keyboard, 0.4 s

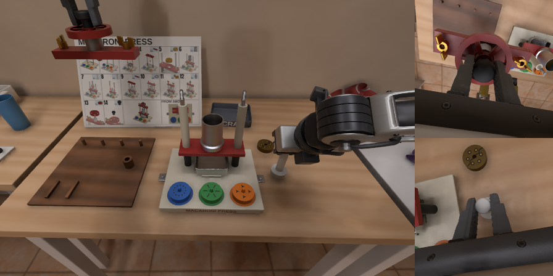R 191 329 343, 1 82 57, 100 0 -2, 18. L -227 62 423, 0 100 0, 100 0 -2, 28. Base. Head 0 40. Camera 1204, 0 64 76, 100 0 0

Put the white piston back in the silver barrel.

R> a35 r61 s8 x18 L> x9
